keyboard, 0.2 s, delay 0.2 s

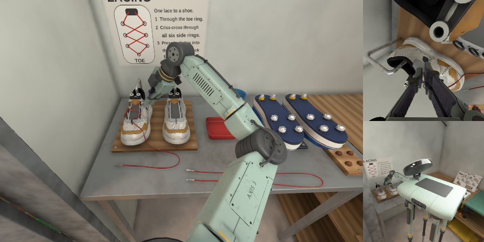R -135 377 561, -53 82 19, 40 44 -80, 5. Base. Head -17 41. Camera 517, 0 66 75, 100 0 0

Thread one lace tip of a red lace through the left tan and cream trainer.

> d2 r2 s11 k5 e15 l7 x5
